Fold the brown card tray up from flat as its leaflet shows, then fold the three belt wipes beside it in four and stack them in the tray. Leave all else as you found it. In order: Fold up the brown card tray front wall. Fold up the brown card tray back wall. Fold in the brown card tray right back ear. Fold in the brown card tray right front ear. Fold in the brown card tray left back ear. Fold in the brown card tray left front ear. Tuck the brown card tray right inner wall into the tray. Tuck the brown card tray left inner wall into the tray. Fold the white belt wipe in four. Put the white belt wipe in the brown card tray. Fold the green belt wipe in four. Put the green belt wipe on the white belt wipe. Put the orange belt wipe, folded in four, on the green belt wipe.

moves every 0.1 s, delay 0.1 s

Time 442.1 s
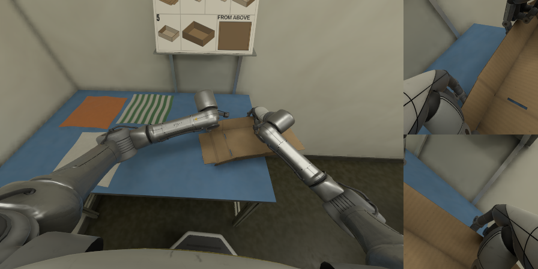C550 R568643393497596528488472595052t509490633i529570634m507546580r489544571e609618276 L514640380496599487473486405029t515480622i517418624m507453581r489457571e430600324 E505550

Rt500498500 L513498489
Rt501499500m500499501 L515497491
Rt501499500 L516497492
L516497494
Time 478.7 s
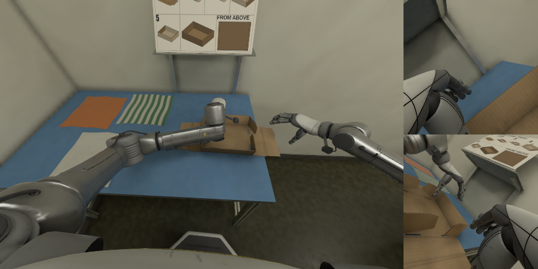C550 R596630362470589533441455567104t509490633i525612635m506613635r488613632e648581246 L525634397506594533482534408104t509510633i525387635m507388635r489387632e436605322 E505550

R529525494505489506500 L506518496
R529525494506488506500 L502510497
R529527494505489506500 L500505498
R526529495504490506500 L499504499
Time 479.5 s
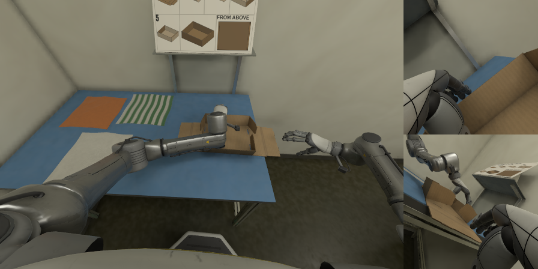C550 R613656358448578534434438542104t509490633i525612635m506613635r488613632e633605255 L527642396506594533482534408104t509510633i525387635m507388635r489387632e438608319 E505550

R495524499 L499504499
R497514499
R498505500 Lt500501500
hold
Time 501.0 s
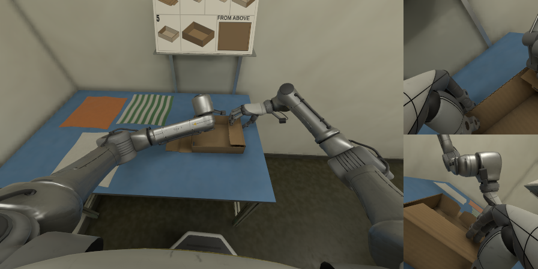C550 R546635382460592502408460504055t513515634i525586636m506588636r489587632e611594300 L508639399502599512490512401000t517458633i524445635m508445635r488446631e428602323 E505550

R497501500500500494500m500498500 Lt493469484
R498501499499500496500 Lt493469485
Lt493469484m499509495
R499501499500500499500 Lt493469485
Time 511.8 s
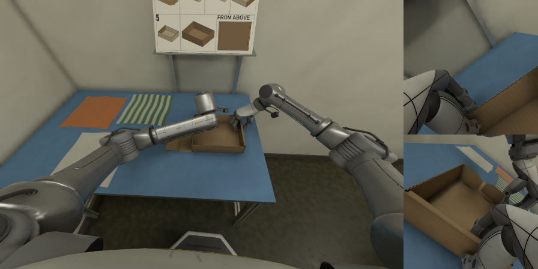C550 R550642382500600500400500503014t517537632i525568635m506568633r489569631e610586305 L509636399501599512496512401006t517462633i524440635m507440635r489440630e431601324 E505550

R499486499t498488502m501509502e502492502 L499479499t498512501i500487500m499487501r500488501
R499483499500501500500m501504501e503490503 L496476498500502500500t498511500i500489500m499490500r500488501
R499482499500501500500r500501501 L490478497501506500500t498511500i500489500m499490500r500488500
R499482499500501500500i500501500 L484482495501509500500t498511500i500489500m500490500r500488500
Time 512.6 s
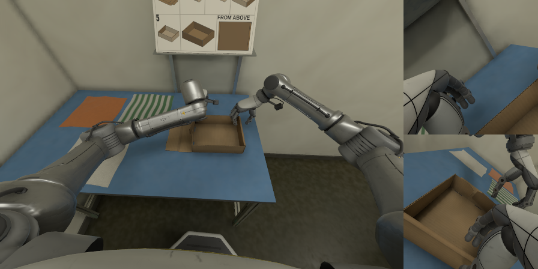C550 R550630382500600500400500507039t514523634i525579636m507579635r489579632e614580305 L501621397504599514479514403066t512491634i524409635m506409635r489409631e416594324 E505550

L497497498500502500500t498511500i500489500m500490500r500489500
R500499499 Lt498511499i500489500m500490500r500490500
Lt499509499i500490500m500490500r500490500
L499499499t499506499m500490500r500492500
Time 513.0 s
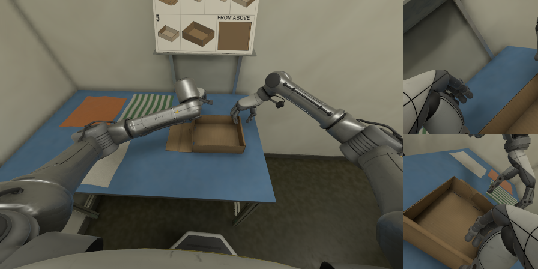C550 R550629382500600500400500507039t514523634i525579636m507579635r489579632e614580305 L499621397504599514476514404095t509506634i525395636m507396635r489395631e414594324 E505550

Li500495499r500494500
hold
R500500500
hold
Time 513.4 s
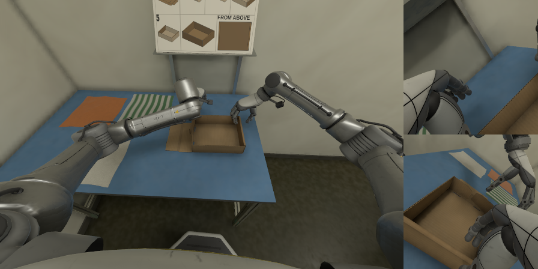C550 R550629382500600500400500507039t514523634i525579636m507579635r489579632e614580305 L499621397504599514476514404104t509510633i525388635m507388635r489387631e414594324 E505550

hold
hold
R498498500500504500500t501503500i500496500m500497500r500496500 L495499498501502499500
R496497502500509500500t501505500i500494500m500495500r500494500 L489499497501505499500
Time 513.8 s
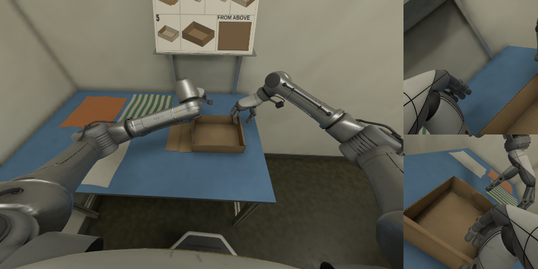C550 R550629382500600500400500509038t514524634i525578636m507578635r489578632e614580305 L498621397504599514475515404104t509510633i525388635m507387635r489387631e413594323 E505550

R494497503501513501500m500495500 L483499495502507499500
R493497505501515501500t500504500m500499500 L479498495502508499500
R493497505501516501500t501512497i499493498m500497499 L478498494502509499500
R493497506501517501500t500501500i499500500m500499500 L478499494502509499500
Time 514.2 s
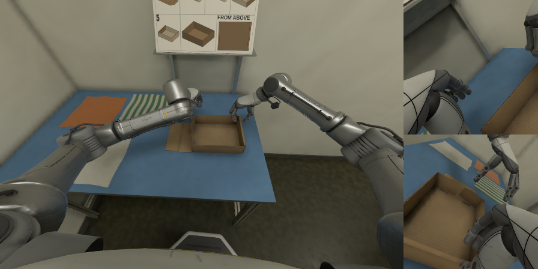C550 R547628385499600500405499530025t515531634i525571635m507574635r489573632e615582304 L491620395507598516464518409104t509510633i525388635m507387635r489387631e402593319 E505550

R493497506501517501500i500502500 L478499495502509498500
R493497505501517501500 L478499494502509498500
R493497505501517501500 L478498494502509499500
R493497505501517501500 L478498494502509499500
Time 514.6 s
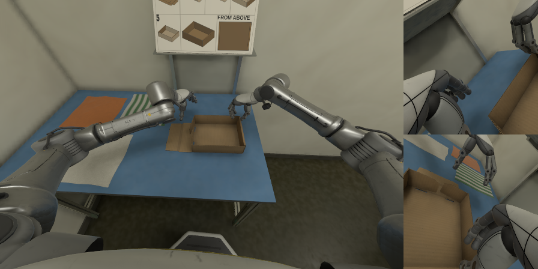C550 R545627388498600501416498554027t515529634i525573635m507573635r489573632e615584302 L482620393511598518452521415104t509510633i525388635m507387635r489387631e391591313 E505550

R493497505501517500500 L478498495502509498500
R493497506501517500500 L479499495502510498500
R493498506501516501500 L478500494502509499500e477485488
R493499505501516501500 L477501494502509499500e477483488
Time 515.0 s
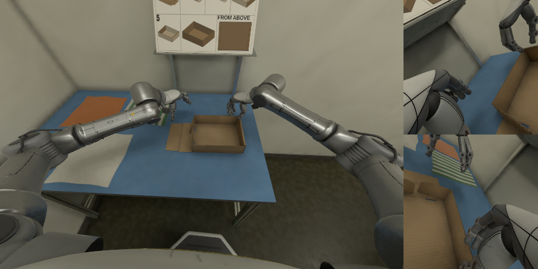C550 R542626391498600502432497573027t515529634i525573635m507573635r489573632e613588302 L472620391516597520441525423104t509510633i525388635m507387635r489387631e380586307 E505550

R492500505502517500500 L477503493502509498500e478483487
R492500506502517500500 L476504492502509498500
R491500506502517500500 L476505491501509498500
R492500505502517500500 L476505491501508498500
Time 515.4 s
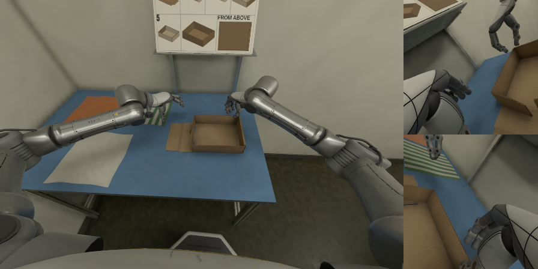C550 R538626394498600505452495588027t515529634i525573635m507573635r489573632e608593303 L463622388521596520432529433104t509510633i525388635m507387635r489387631e370578301 E505550

R492501505502517500500 L476506491501508498500
R492501506502517500500 L477506491501509498500
R492501506501517500500 L477505491501509499500
R493501505501516500500 L476505491501508499500
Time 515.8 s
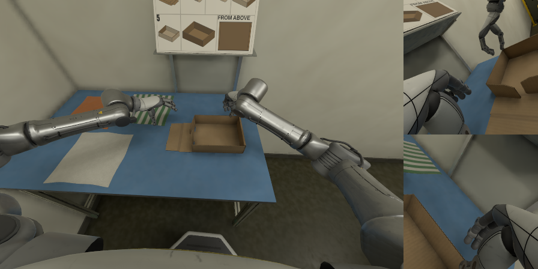C550 R535626397498600507476493597027t515529634i525573635m507573635r489573632e600598305 L452625385526595519424532443104t509510633i525388635m507387635r489387631e363567297 E505550

R494504504501516500500 L476506491500508498500
R495508503501516500500e480508504 L476506492501508498500
R497510501501513500500e484507502 L478504491501508499500
R499510500501509499500e489506500 L480504491500508499500
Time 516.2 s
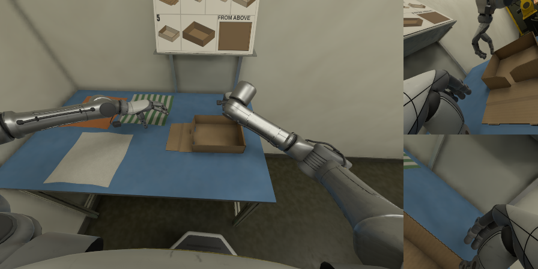C550 R532630399499600508499492600027t515529634i525573635m507573635r489573632e592602306 L442628382531593518419536453104t509510633i525388635m507387635r489387631e360560293 E505550

R501506499501505499500 L489502494500506499500
hold
L501499498
hold
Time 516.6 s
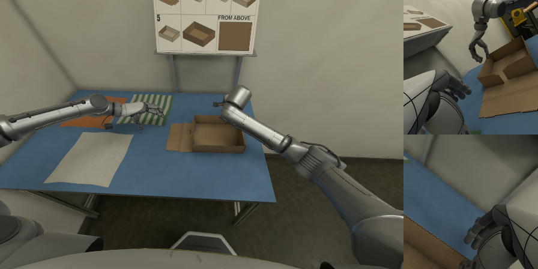C550 R533631399501600509503491600027t515529634i525573635m507573635r489573632e591603305 L439628380533593517417537457104t509510633i525388635m507387635r489387631e359563291 E505550

L501499499
hold
hold
R502499499
hold
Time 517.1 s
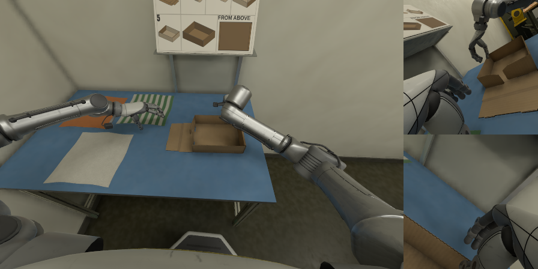C550 R533631399501600509503491600027t515529634i525573635m507573635r489573632e591603305 L439628380533593517417537457104t509510633i525388635m507387635r489387631e359563291 E505550

hold
hold
R500504499t500503500i500498500m500497500r500496500 L493505496501504499500
R500509499t501504500i500496500m500495500r500494500 L486511494501507499500
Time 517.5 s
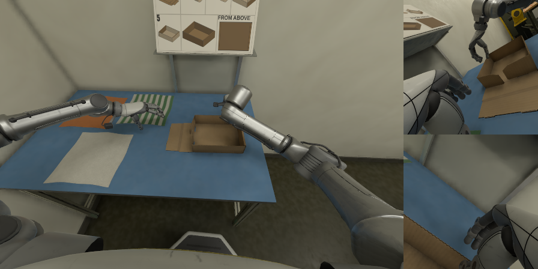C550 R533631399501600509503491600027t515529634i525573635m507573635r489573632e591603305 L438629380533593517417537458104t509510633i525388635m507387635r489387631e359565291 E505550

R500511499t501504500m500495500r500494500 L487516495501509498500
R501510498t501503500i500496500m500495500r500494500 L493519497501509497500
R502511499t500503500i500496500m500495500r500494500 L498517498501507497500
R502511499t500503500i500496500m500495500r500494500 L500512498500505499500
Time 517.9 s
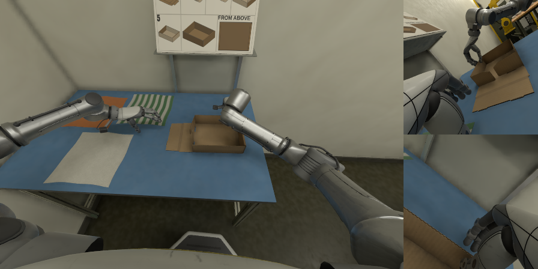C550 R533636399501600509503491600017t516534634i525568635m507566635r489565632e591605304 L434636379538591514414541469104t509510633i525388635m507387635r489387631e362575290 E505550

R501506498t501503500i500496500m500495500r500494500 L501505499500502500500
Rt501503500i500496500m500495500r500494499
Rt501503500i500496500m500495500 L500499499500500500500
Rt501504500i500496500m500495500
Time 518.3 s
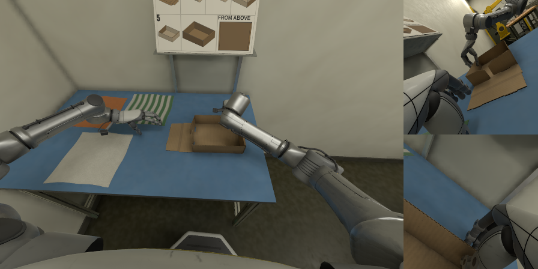C550 R533639399501600509503491600008t516537634i525563635m507560635r489557631e590606303 L434639379539591513413541472104t509510633i525388635m507387635r489387631e362577290 E505550

Rt501504500i500495500m500496500r500499500 L501499499
Rt500499500i500495500
Ri500495500r500501500
Rt501515495i498494497m499496497r500498499
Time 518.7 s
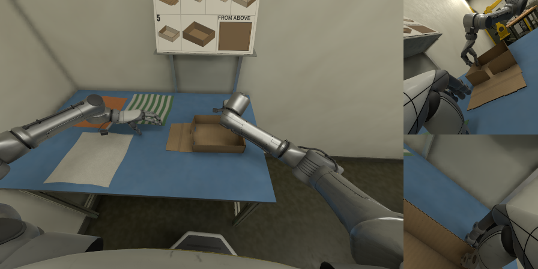C550 R533639399501600509503491600002t516538634i525557635m507556636r489556631e590606303 L434639379540591513413542472104t509510633i525388635m507387635r489387631e362577290 E505550

Rt503529488i497488493m499491495r500496498
Rt505538481i496483490m499488494r500495498
Rt504536482m499488494
Rt504535482m499488493
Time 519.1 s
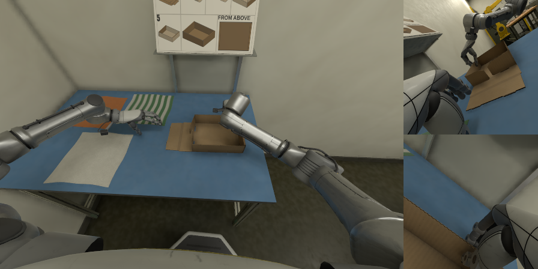C550 R533639399501600509503491600000t517542633i525555634m506555635r489556631e591606303 L434639379539591513413541472104t509510633i525388635m507387635r489387631e362577290 E505550

Rt504535482r500495498 L501498499
Rt504535482m501488493 Le501497504
Rt503535482
Rt503535482
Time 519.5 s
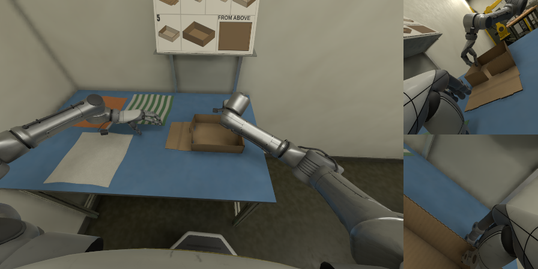C550 R533639399501600509503491600000t517542633i525555634m504555635r488555631e591606303 L434638379539591513413541472104t509510633i525388635m507387635r489387631e362576291 E505550

Rt503535482
Rt503535482
R501499499500500501500t503535482m502488493
R502498499500500503500t503535482
R504496499500500505500t502535482
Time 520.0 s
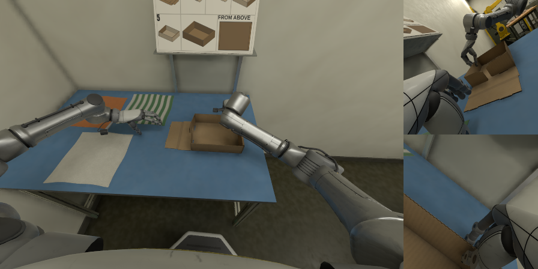C550 R533639399500600509503491600000t517542633i525555634m504555635r488555631e591606303 L434638379539591513413541472104t509510633i525388635m507387635r489387631e362576291 E505550

R505495499500500507500t502535482
R506494499501500508500t502535482
R506494498501501509500t502535482
R507493498501501509500t502535482
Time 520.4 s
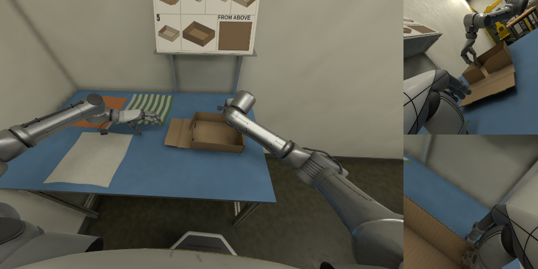C550 R534637399490599509503491600000t517542633i525555634m504554635r488554630e594607300 L434638379540591513413541472104t509510633i525388635m507387635r489387631e362576291 E505550

R507494499501500508500t502535482
R505495499500500507500t501535482
R503496498500500505500t501535482
R503497499501500504500t501535482
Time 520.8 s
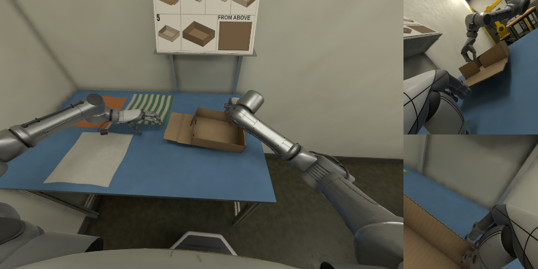C550 R536635399479597510505491599000t517542633i525555634m504554635r488554630e597608298 L434638379539591513413541472104t509510633i525388635m507387635r489387631e362576291 E505550

Rt501535482
Rt501535482
Rt501535482
Rt500535482
Rt500535482
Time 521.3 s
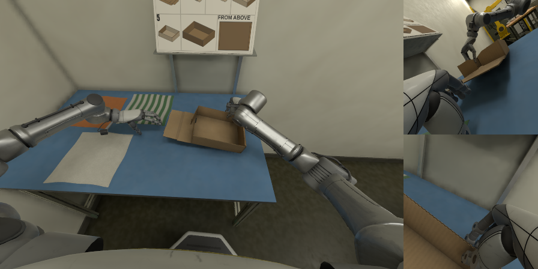C550 R536634399477597511505490599000t517542633i525556634m504554635r488554630e598608297 L434638379539591513413541472104t509510633i525388635m507387635r489387631e362576291 E505550

Rt500535482 L502499499
R501499498500500501500t500535482 L505499499
R502498498500500502500t500535482m501488493 L508499500
R503498499500500503500t500535482 L512499501500501501500
R503498499500500503500t499535482m502487492 L515499502
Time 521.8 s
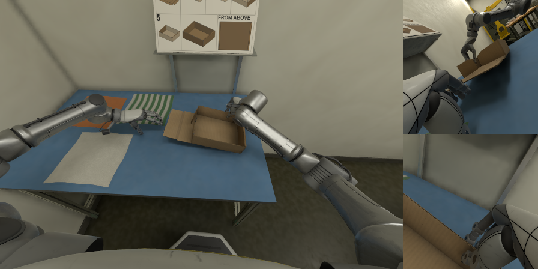C550 R537634399475596510505490599000t517542634i525556634m502554634r488553630e598608297 L437638379539591512413541472104t509510633i525388635m507387635r489387631e363576292 E505550

R503498499t499535482m503486492 L516499503500501500500
R502497499500501502500t499535482i495482491m501488494 L516500502500501500500
Rt499535482m498493497 L516500502500501500500
R501499498501500501500t499535482 L516499502501501500500
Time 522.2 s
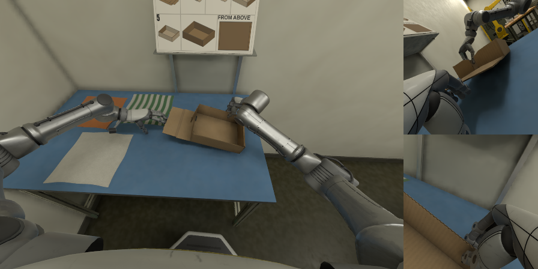C550 R537634399473596510506491599000t517542633i527556634m508554635r488554630e599609296 L443639380539591511413541474104t509510633i525388635m507387635r489387631e366578295 E505550

R501499499t499535482 L516499502501501501500
Rt499534482m499490495r501496498e502496502 L516499502500501501500
Rt499534482 L513499502500501500500
Rt499534482 L509499501
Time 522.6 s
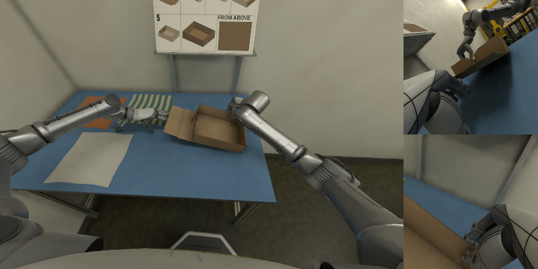C550 R537634399473596511506490599000t517542633i527555634m508555635r489555630e599608296 L449639382539591511412541475104t509510633i525388635m506388635r489387631e368579298 E505550

R499499498t499534482m498491495
R499500498500500498500t499534482 L503499499
R498501499500500495500t499534483 L502499499500501500500
R496502500500500494500t499534482m499489494 L503498499
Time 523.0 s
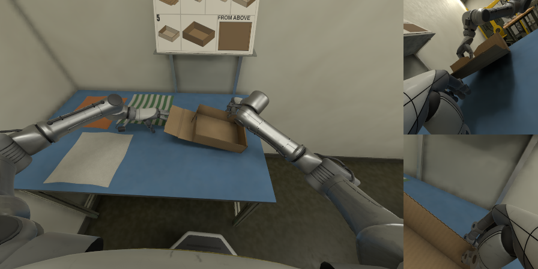C550 R537634399476596511506490599000t517542633i527555634m506555635r489555631e599608297 L451639382539591511412541476104t509510633i525388635m506388635r489387631e369579299 E505550

R495504499499500493500t499534483 L503498500501501500500
R495504499499500492500t499534482i494482490 Lm500499500
R495505499499500491500t499534482r500494497 L502498500500501500500
R495506499500500491500t499534483i495482491 L502498500
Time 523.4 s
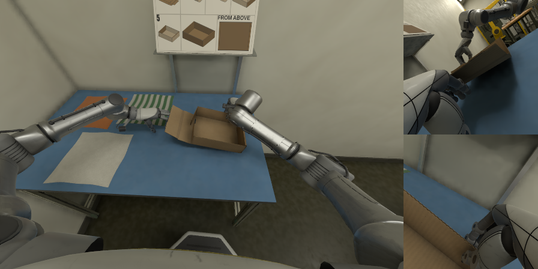C550 R535636399487599510504491599000t517542633i523556634m506555635r489555631e595607300 L451639382540591510412541477104t509510633i525388635m506388636r489387631e370580300 E505550

R495507499500500492500t499534483i498483492 L503498500500501499500
R495507499499500492500t498534483 L503498500
R496506498499500493500t498533483i496482491 L503498500m500498499
R497505498500500495500t498533483 L503499499
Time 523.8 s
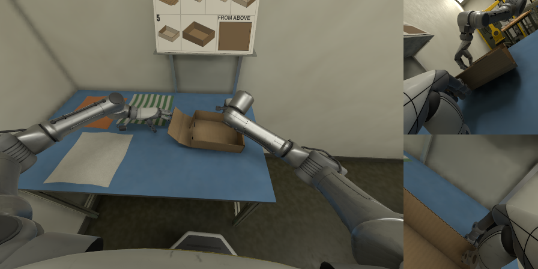C550 R533638399498600509503491600000t517543633i526556634m506555635r489555631e592606303 L452639383541591510412542478104t509510633i525388635m507388636r489387631e371580300 E505550

R499506498500500497500t498533483 L503499499501501500500
R500508498t498533483
Rt498533483
Rt498533483
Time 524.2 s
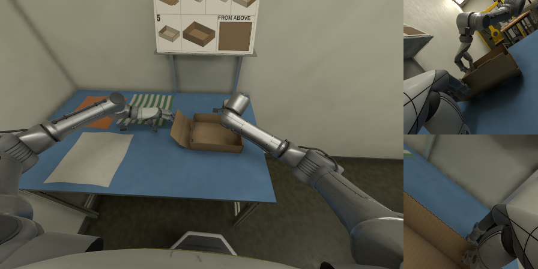C550 R532639399500600509502491600000t517543633i524556634m506555635r489555630e591606303 L453639383541591510412542479104t509510633i525388635m506388635r489387631e371581301 E505550

Rt498533483i497482491
Rt498533483
Rt497533483 Lm500498499
Rt497533483
Rt497533483 L502498499m500497500
Rt497533483
Rt497533483
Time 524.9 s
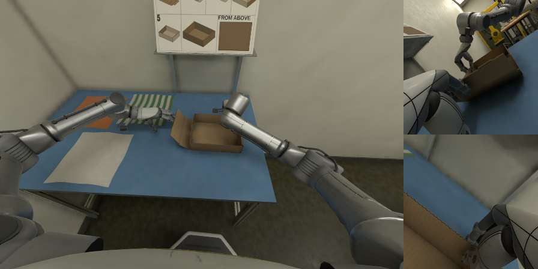C550 R532639399501600509502491600000t517543633i524556634m506555635r489555630e591606303 L453639383541591510412542479104t509510633i525388635m506386635r489387631e371581301 E505550

Rt497533483i497483491 L502499499
Rt497533483 Lm501499500
Rt497533483 Lm501500500
Rt497533483
Rt496533483i499483492 L502499500500501499500t501495501i500506501m500504500r500503500
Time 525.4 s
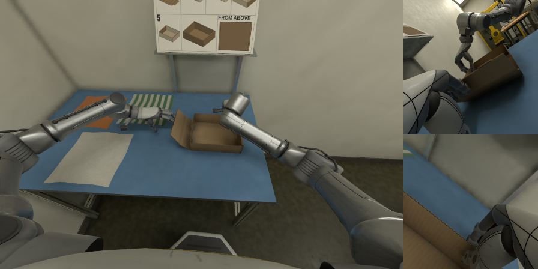C550 R532639399501600509502491600000t517543633i522556634m506555635r489555630e591606303 L453639383541591510412542479104t509510633i525388635m507387635r489387631e371581301 E505550

Rt496533483m499488493 L503499502500502497500t501491501i500510501m500508500r500507500
Rt496533483 L505498503501502496500t502489501i500512501m500510500r500509500
Rt496533483 L507498503501502496500t502490500i500510500m500510500r500510500
Rt496533483 L508499502501502497500t502491500i500510500m500509500r500510500e508506505
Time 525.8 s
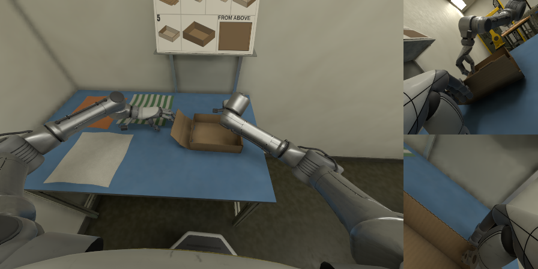C550 R532639399501600509502491600000t517543633i520556634m506555635r489555630e591606303 L455639384546588510414547482081t511498634i524402636m507399636r489397631e374584302 E505550

Rt495533483 L509498501501501497500t502491500i500510500m500509500r500511500e507505505
Rt495533483 L509498501501501496500t502490500i500509500m500509500r500511500e508507504
Rt495533483 L508498501501502496500t501492500i500504500m500505500r500505500
Rt495533483 L509498501501502496500t500498500i500503500m500505500r500505500
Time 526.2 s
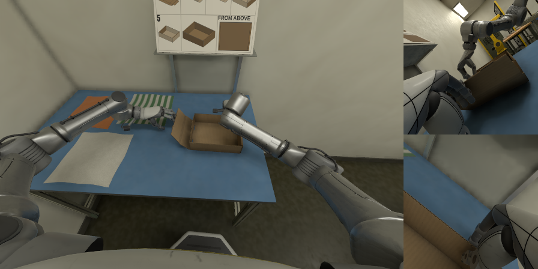C550 R532640399501600509502491600000t517543633i520556634m506555635r489555630e591606303 L458638385552585510416553484058t513486634i524412636m506411636r489410631e376587303 E505550

Rt494533483 L510498501501502495500i500501500m500501500
Rt494533483 L509497502501502494500t500495499i500505499m500502499
Rt494533483 L509497502501502494500t501486498i500509499m500504499
Rt494532483 L509497501501502495500t501481498i500510499m500506499
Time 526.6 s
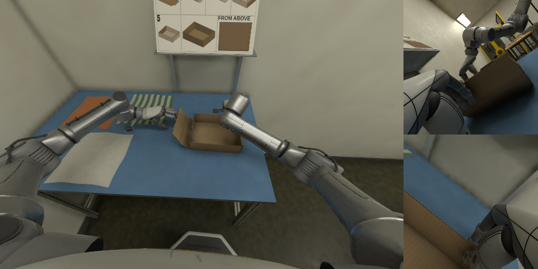C550 R532639399501600509502491600000t517543633i520556634m506555635r489555630e591606303 L462637386559580509421560488048t514481633i524418635m506415635r489413631e380592303 E505550

Rt493532483 L509497501501502495500t499504501i500496501m500498501
Rt493532483 L509497501501502495500
Rt493532483 L510497501501501494500i500493500m500494501
Rt493532483 L509496501501501494500m500495500
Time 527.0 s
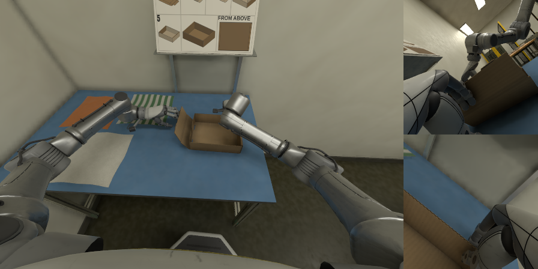C550 R532640399501600509502491600000t517543633i520556634m506555635r489554630e590606303 L466636387566575509426567490052t513483634i524415636m506416636r489413631e384595304 E505550

Rt492532483 L509496501501502494500
Rt492532483 L509495501501502495500
Rt492532484 L512495500500502496500m500497500
Rt492532484 L512495500500503497500
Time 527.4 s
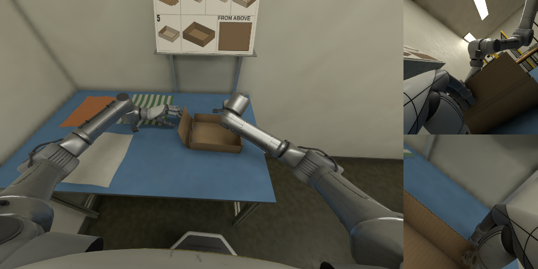C550 R532640399501600509502491600000t517543633i520556634m506555635r489554630e590606303 L470635387572569508431572493055t513484634i524414635m506413635r489413631e388598306 E505550

Rt492532484 L512496500500503497500
Rt492532483r499495497 L511497500501502497500
Rt492532483i501483491 L511497500501502497500m500499500
Rt492532483 L511497499500502497500e511501508
